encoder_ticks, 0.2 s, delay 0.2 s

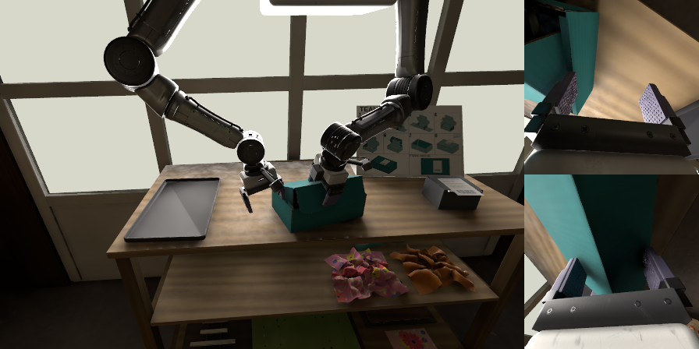R joints -6 11 -118 88 -30 -89 21, -117 6 117, 34 7 -94, -92 -18 -35, 85. L joints -26 42 -77 100 -24 -44 105, -93 170 83, 4 -21 -98, -19 96 -22, 94. Torso joints 689. Base. Camera -750 259 480, 90 -11 -43, -13 -99 -2
1980,2173,701,3051,1708,1040,2282,85,1755,2524,1170,3191,1773,1543,3247,94,689,0,0,2048

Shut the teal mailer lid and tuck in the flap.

1980,2184,742,3053,1847,1113,2237,85,1759,2512,1168,3180,1779,1523,3238,94,688,0,0,2048
